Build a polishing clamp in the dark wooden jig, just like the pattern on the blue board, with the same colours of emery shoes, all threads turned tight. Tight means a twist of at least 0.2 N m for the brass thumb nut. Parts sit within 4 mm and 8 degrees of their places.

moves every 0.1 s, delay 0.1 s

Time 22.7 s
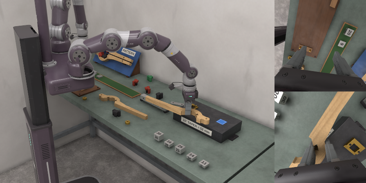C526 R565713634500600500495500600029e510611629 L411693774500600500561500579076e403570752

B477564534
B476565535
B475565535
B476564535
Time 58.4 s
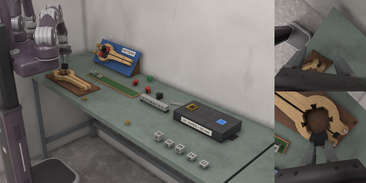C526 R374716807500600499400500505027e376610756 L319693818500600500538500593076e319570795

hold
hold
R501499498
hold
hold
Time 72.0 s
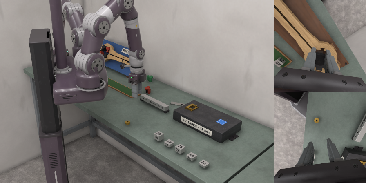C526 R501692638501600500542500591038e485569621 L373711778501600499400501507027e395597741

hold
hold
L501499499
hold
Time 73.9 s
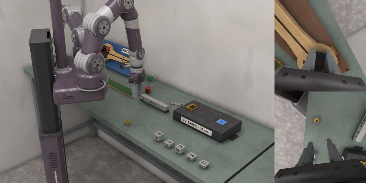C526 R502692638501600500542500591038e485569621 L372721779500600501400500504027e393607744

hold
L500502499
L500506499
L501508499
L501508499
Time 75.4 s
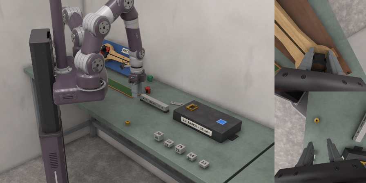C526 R502692638501600500542500591038e485569621 L372725779500600501400500504038e392610744

L517475495499494500500
L534477489499488501500
L549485485499483501500
L558492482500480500500
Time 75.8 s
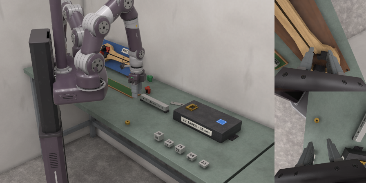C526 R501692638501600500542500591038e485569621 L380717776500600500400500496038e397601743

L562497481500478499500
L563499481500478500500
L563499480499478500500
L564499480500478499500
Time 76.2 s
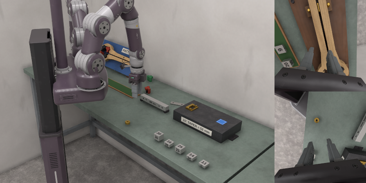C526 R502692638501600500542500591038e485569621 L405715769499600500406499466038e413593744

L563499481500478499500
L563500480500477499500
L563500480500477500500
L563499481500478500500
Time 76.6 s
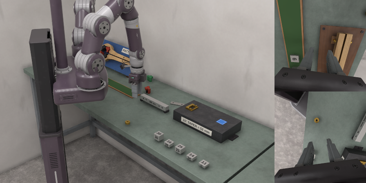C526 R502692638501600500542500591038e485569621 L432715761499600500422500437038e432590743

L563499481500478499500
L563500480500478499500
L563500481500478499500
L563499481500478499500
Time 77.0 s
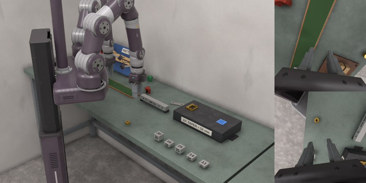C526 R502692638501600500542500591038e485569621 L459715754499600500446500416038e453590738

L563499481500478499500
L564499481500477499500
L564500481500477499500
L563500481500478499500
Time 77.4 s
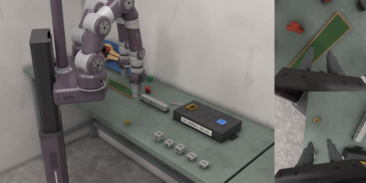C526 R502692638500600500542500591038e485569621 L489715745499600500481500402038e476592727

L559502482500480499500
L551507484500482499500
L537514488500487499500
L519520493500493499500
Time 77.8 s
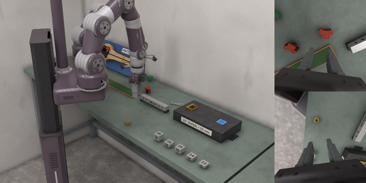C526 R502692638500600500542500591038e485569621 L510716739499600500506500400038e486597721

L507517497
L502509499
hold
hold
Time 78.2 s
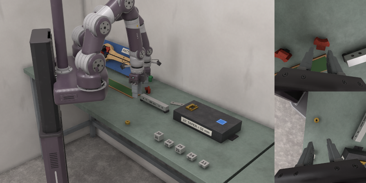C526 R502692638500600500542500591038e485569621 L515723737500600500512500401038e490604720

hold
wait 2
L498498499
hold
L499499499
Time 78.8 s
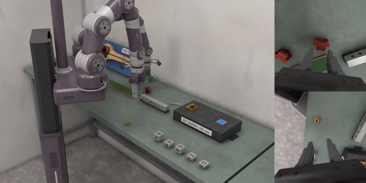C526 R502692638500600500542500591038e485569621 L515723737500600500512500401038e490604720

hold
hold
L499505499500499500504
L498512498
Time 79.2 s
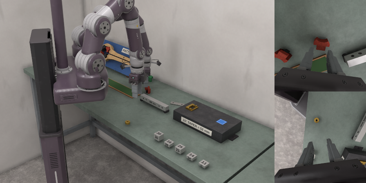C526 R502692638500600500542500591038e485569621 L515723737500600500512500401038e490604720

L498515498
L499512499
L500507499
hold
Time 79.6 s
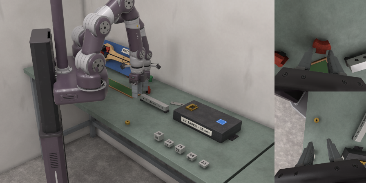C526 R502692638500600500542500591038e485569621 L515730737500600500513500401042e491609721

L499499499
hold
L499499499500499500460
L499499499500499500460
L499499499500500500463
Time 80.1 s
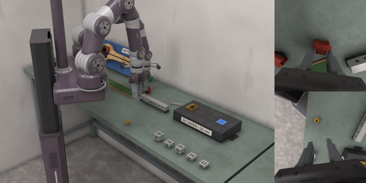C526 R502692638500600500542500591038e485569621 L515730737500600500514500401027e491609721

hold
L499496499
L499485499
L500472499
L500460499
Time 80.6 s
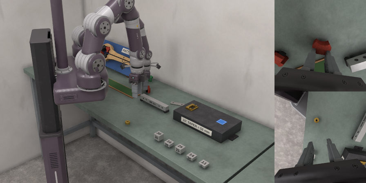C526 R502692638500600500542500591038e485569621 L515727737500600499513500401027e490607721

L497455500500502500500
L483461506500512500500
R499499499500500500500 L467472513500524500500
L451485520500536500500
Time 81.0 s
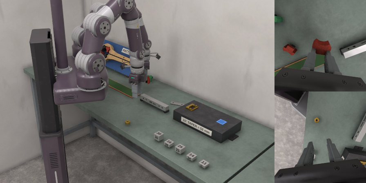C526 R502692638500600500542500591038e485569621 L512711738501600500506500400027e485593719

L441494525500544500500
L436499526500546501500
L435500525500547501500
L435499525500548501500
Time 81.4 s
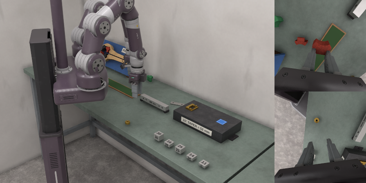C526 R502692638500600500542500591038e485569621 L490707748501600500450500414027e471586727

L436499525500548500500
L435499526500547500500
L435499526500547500500
L435499526501548501500
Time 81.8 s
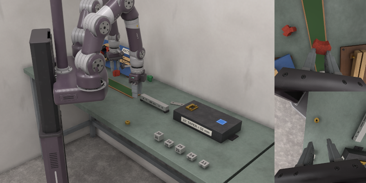C526 R502692638500600500542500591038e485569621 L463707760501600499406501466027e453585737

L436500526501547501500
L436500526501547500500
L435499526500548500500
L435499527501548501500
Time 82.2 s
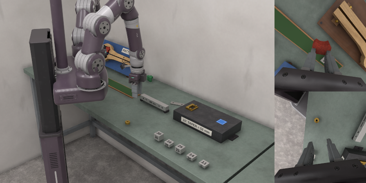C526 R502692638500600500542500591038e485569621 L436707771501600500406501534027e434587743

L435500527501548501500
L435500527501547501500
L436500526501547500500
L441503524501543500500
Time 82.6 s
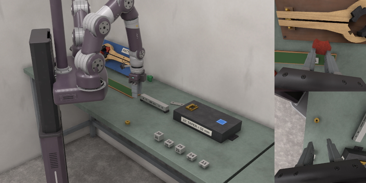C526 R502692638500600500542500591038e485569621 L409707783501600500450501586027e416592746

L450507520501537501500
L466514513501525501500
L483519506501513501500
L494514502501505501500
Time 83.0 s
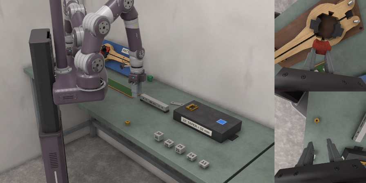C526 R501692638500600500542500591038e485569621 L388711791501600499500501600027e404601748

hold
hold
hold
L501504499
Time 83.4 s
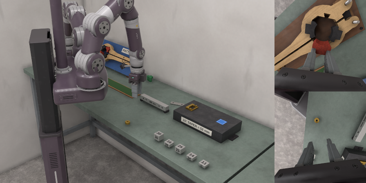C526 R502692638500600500542500591038e485569621 L386714792500600500504500600027e403605749

L501509499501500500500
L501511499
L501509499
L501508499
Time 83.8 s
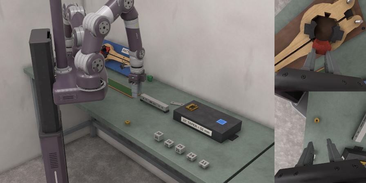C526 R502692638500600500542500591038e485569621 L387718792500600501504499600027e403607750

L501507499
L500504499
hold
hold
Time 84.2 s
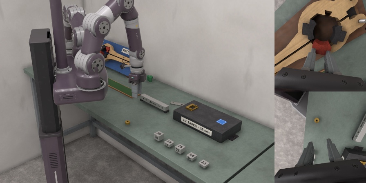C526 R502692638500600500542500591038e485569621 L387721792500600501504499600027e403610750

hold
L501502499
L501506499
L500508499
L500507499
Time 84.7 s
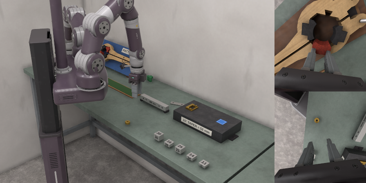C526 R502692638500600500542500591038e485569621 L387723792500600501504499600027e403611751

L500504499
hold
hold
hold
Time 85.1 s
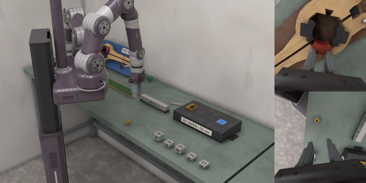C526 R502692638500600500542500591038e485569621 L387725792500600501504499600027e403613751

L500500498500500499511
hold
L500500499
hold
